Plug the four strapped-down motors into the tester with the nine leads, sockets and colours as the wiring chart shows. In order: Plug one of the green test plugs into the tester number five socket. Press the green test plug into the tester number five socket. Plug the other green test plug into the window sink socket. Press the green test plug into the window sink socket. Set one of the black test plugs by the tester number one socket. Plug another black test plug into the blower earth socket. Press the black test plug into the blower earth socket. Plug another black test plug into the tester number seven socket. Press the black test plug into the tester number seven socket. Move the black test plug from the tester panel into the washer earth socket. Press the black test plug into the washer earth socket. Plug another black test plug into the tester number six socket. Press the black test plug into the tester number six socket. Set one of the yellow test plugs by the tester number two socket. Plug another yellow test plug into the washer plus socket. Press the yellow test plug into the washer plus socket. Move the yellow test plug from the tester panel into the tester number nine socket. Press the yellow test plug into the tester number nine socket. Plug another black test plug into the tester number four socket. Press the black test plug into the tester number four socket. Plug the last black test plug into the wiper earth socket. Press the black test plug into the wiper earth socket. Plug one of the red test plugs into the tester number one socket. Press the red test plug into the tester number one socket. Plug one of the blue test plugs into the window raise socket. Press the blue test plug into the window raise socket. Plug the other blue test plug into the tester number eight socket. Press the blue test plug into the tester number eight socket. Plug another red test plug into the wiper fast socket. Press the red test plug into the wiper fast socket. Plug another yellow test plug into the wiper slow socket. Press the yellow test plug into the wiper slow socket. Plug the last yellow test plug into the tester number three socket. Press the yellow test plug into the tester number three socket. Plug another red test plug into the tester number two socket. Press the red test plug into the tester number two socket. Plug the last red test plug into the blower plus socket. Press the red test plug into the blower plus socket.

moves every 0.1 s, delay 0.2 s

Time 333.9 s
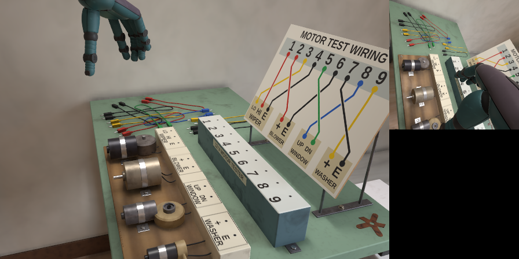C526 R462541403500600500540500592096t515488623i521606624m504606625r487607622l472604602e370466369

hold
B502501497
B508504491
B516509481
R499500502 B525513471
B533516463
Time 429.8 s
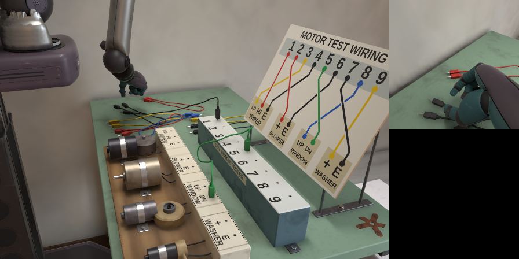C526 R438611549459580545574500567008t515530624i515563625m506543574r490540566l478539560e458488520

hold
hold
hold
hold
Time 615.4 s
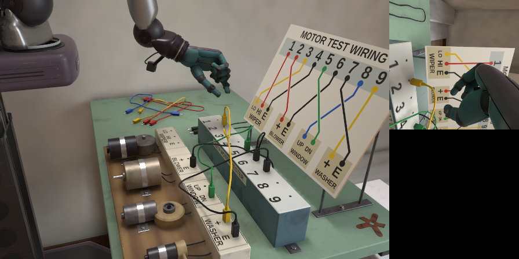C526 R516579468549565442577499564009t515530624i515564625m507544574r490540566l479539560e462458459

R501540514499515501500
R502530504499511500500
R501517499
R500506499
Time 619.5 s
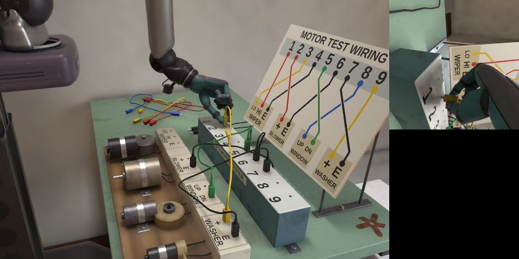C526 R520597468536564432588500547000t515537623i516557625m507544565r490541558l479540552e476475467

R499483499t504530485i506469483r499501499
R499479499t504529486i506470484r499502499l500501499
R499480500
R499486500
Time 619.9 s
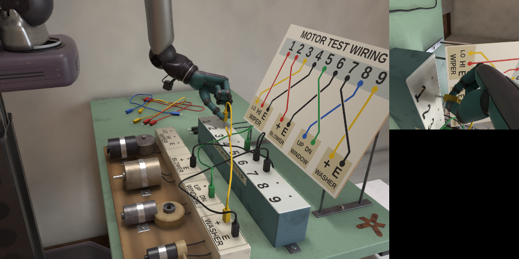C526 R520593467536564432588500547000t515537623i516558625m507545563r490542556l478541551e473471467

hold
hold
R500499499
Ri506469483
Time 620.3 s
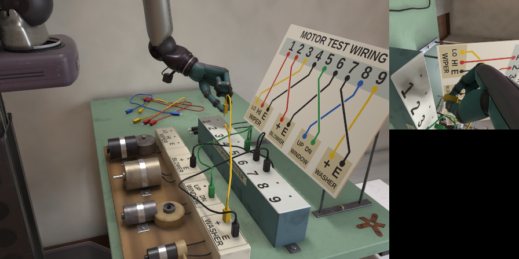C526 R520589468536564432588500547000t515537623i516558625m507545563r490543556l478542551e470467467

hold
hold
hold
hold
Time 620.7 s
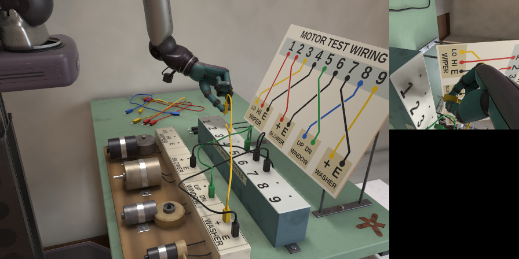C526 R520588468536564432588500547000t515537623i517557625m507545563r490543556l478542551e470467467

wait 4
R498483491500499500500
R497467482500498500500
R497452471500496499500
R496447464500495500500e450454473
R498446458500494500500
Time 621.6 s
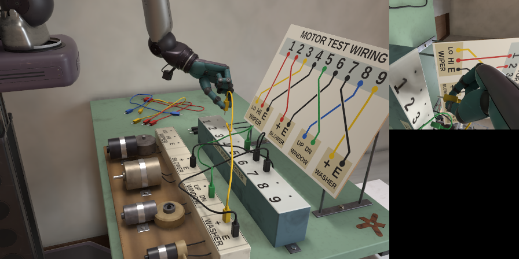C526 R520582464537564433588500548000t515537623i517557625m507545563r490543556l478542551e463459463

R499447454500494500500
R500450450500494500500
R500453447499494499500
R501457444499493499500
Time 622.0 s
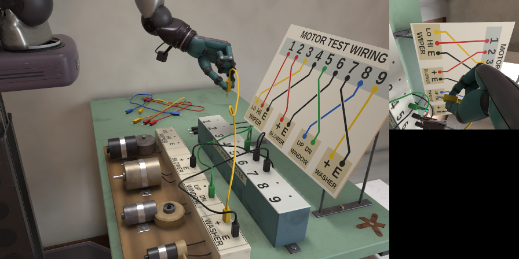C526 R520564450542564435584500554000t515537623i517557625m507545563r490543556l478542551e444445454

R501461442499493500500
R502464439500493500500
R503468437499494500500e465496468
R504472435499494500500
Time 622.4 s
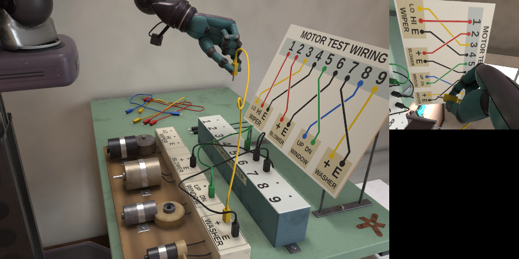C526 R521549432547563439580500561000t515537623i517557625m507545563r490543556l478542551e428439446

R506476435499494500500
R507481435499494499500
R508485437499494499500
R509490437499494499500e483523446
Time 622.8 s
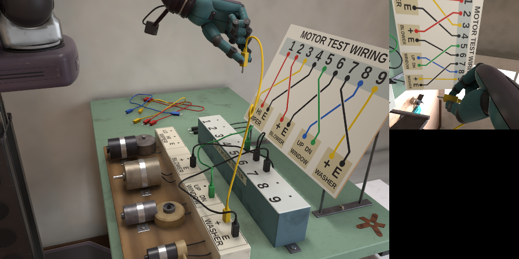C526 R523540411551563442575500566000t515537623i517557625m507545563r490543556l478542551e419441432

R511494437499494499500e495522457
R513500436499494499500
R514507436500494499500
R516514437500493500500
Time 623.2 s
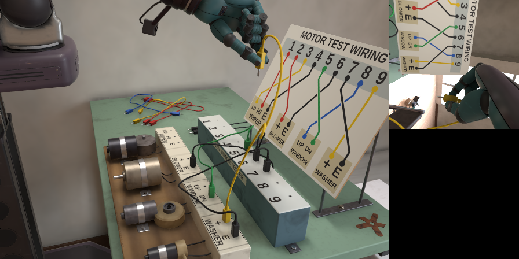C526 R528537389556562445570499571000t515537623i517557625m507545563r490543556l478542551e416448416

R517519437499493500500
R518525440499493500500e528540466
R518531443499494500500e527546464
R518538448499494499500
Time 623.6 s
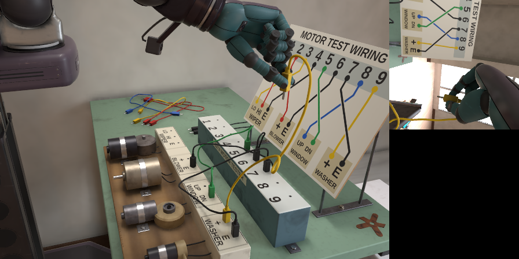C526 R534542367561561450564499577000t515537623i517557625m507545563r490543556l478542551e425459406

R517544453499494499500
R517551463499493499500
R515558473499494499500
R515561489499494499500e521559480
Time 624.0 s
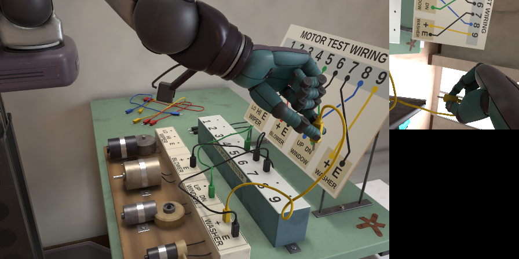C526 R541555350565561454558499581000t515537623i517557625m507545563r490543556l478542551e435477394

R514559507499494499500e515551485
R512546527499493499500
R508527547499493499500
R503511560500494499500t505530486
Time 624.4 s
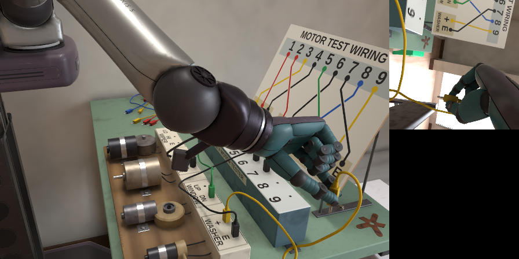C526 R546576347568560459552500586000t515537623i517557625m507545563r490543556l478542551e441494389

R500502568500494499500e491481503
R496501568500494499500e489483501
R493505566500493500500e489489499
R492513556500494500500e492500496
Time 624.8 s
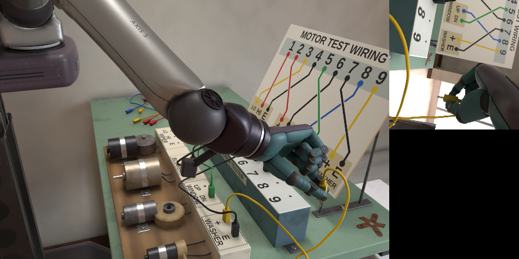C526 R548580367572559464545500589000t515537624i517557625m507545563r490543556l478542551e439490390

R493523542500494500500e496512493
R495529527
R497529515
R498522507
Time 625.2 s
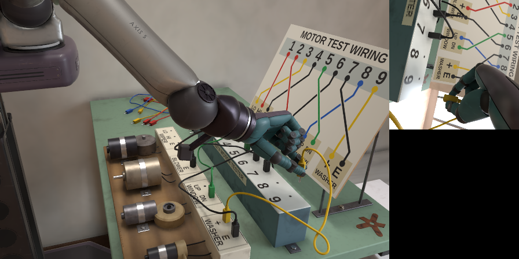C526 R546586385574559469539500592000t515537624i517557625m507545563r490543556l478542551e437492388

R498512503500499500500
hold
hold
hold
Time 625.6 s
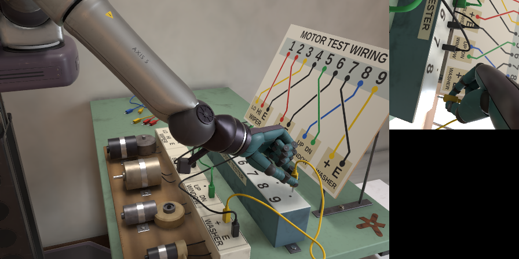C526 R545593387575559470538500593000t515537624i517557625m507545563r490543556l478542551e438497386

hold
Rt506529486
R499499501
R499498502
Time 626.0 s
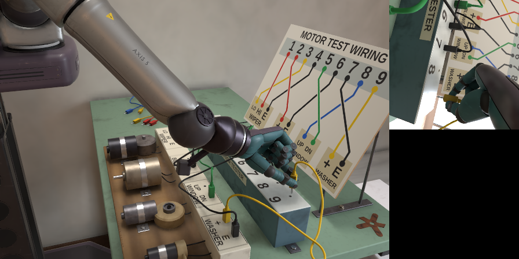C526 R545593387575559470537500593000t516537624i517557625m507545563r490543556l478542551e438496387

Rt505530485i506469482
hold
hold
Rt505533483i507467481
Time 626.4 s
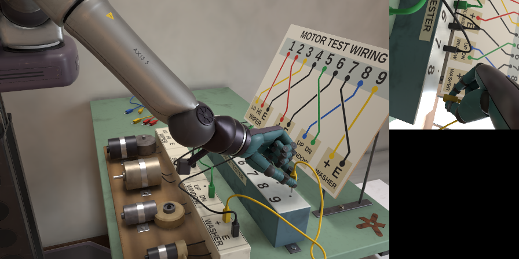C526 R545593387575559470537500593000t516537624i516557625m507545563r490543556l478542551e438496387

hold
hold
R498502500
R497504500
R497506500
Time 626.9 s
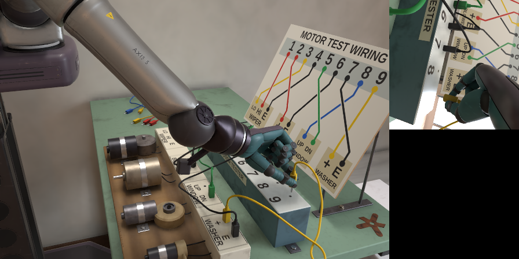C526 R545593387575559470537500593000t516537624i516557625m507545563r490543556l478542551e438496386

R498505501
R499505501
R499505501
hold
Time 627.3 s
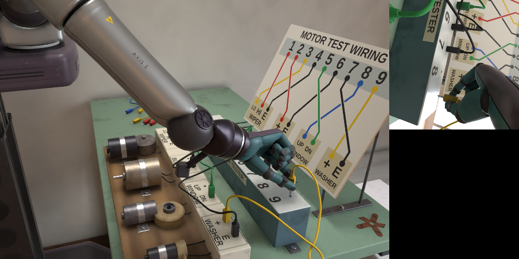C526 R545595387575559470537500593000t516537624i516557625m507545563r490543556l478542551e438498386

hold
hold
R499500500t504531485i507469483
Rt504528487i506471485
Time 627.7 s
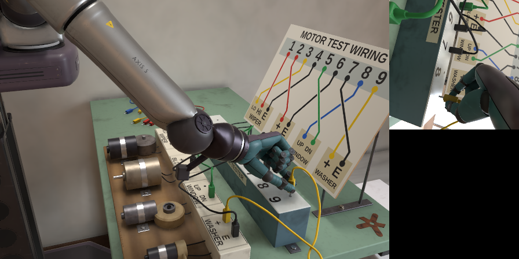C526 R545596387575559470537500593000t516537624i516557625m507545563r490543556l478542551e438499386

R499500499t504527488i506473486
R499501499t503525489i505474487
Rt503524489
R499502500t503523490i505475488
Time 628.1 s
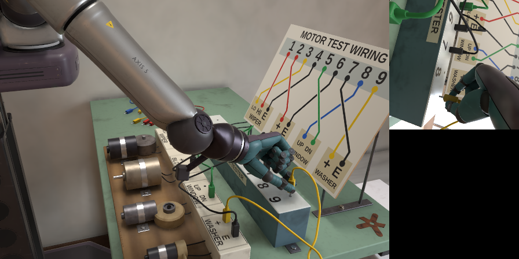C526 R545596387575559470537500593000t516537624i516557625m507545563r490543556l478542551e438499386

R499503500
Ri505476489
R499504500
R498505500t503522491
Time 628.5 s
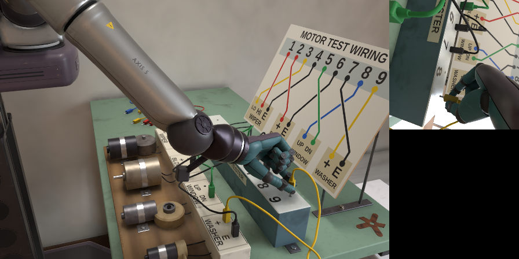C526 R545596387575559470537499593000t516537624i516557625m507545563r490543556l478542551e438499386

hold
hold
hold
hold
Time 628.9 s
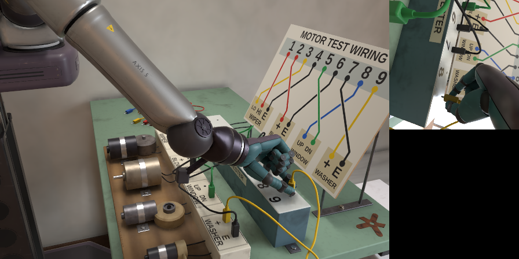C526 R545597387575559470537499593000t516537624i516557625m507545563r490543556l478542551e438500386

R499501500t501511496i502487495
Rt501500500i500499500
R499500501t500498500i500502500
R499499501t500498500i500502500
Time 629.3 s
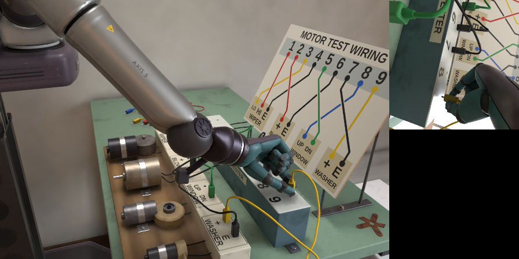C526 R545597387575559470537499593001t515536624i516558625m507545563r490543556l478542551e438500386

R499493501
R499486501
R498482501
R498483501e494489501
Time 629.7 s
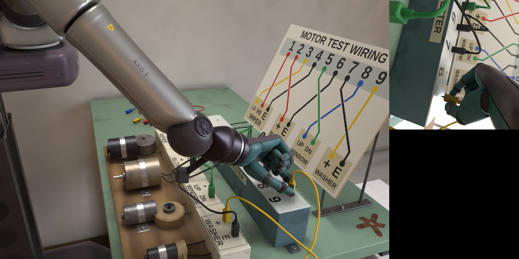C526 R545596387575559470537500593004t515534624i516560625m507545563r490543556l478542551e438498386

R499488501e495494500
Rt500499500m500500501r500500501l500500501e497497500
Rt500498500i500501500m500499505r500498504l500498504
Rm500499504r500499503l500499503
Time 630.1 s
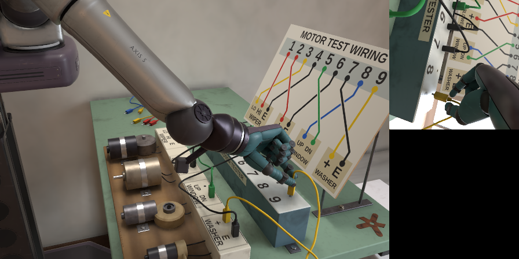C526 R545591387575559470537500593004t515534624i516560625m507545563r490543556l478542551e437495386

Rm499499507r500498506l501499504
Rr500499505
Rt500503501i500496501m499500507r500499506l501498505
hold
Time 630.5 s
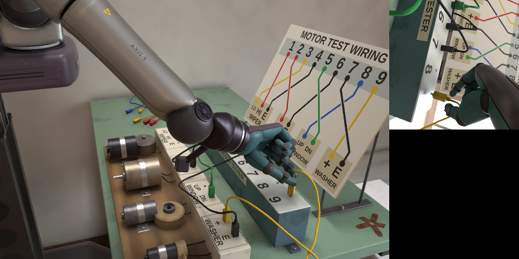C526 R545591387575559470537500593005t515532624i516561625m506543570r490540562l478541555e437495386

Rt500504500i500495500m500500503
Rt500505500i501492499
Rt500505500
Rt500504500
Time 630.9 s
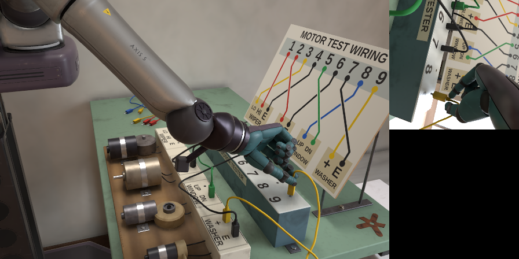C526 R545591387575559470537500593000t515536624i516556626m506544574r490540566l478539559e437495386

R499500500t500505498i501494498
Rt501512496i502487496m500500497r500500498l500501499
R499502500t502518493i504481492r500500497l501500497
R499504501t502519493i504480492m500500497l501501497
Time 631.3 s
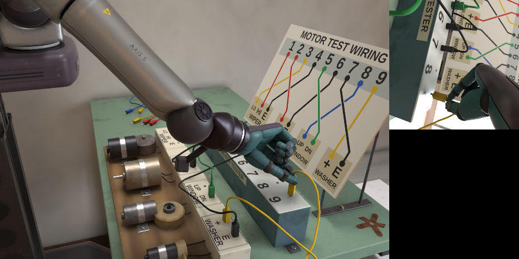C526 R545591387575559470537500593000t515538624i516554626m506543574r490540565l478539559e437495386

R499507500m500500497r500500497
R498509500m500500497r500500497l501501498
R498510500m500500497l500500498
R498511500m500500497r500500497l500500498
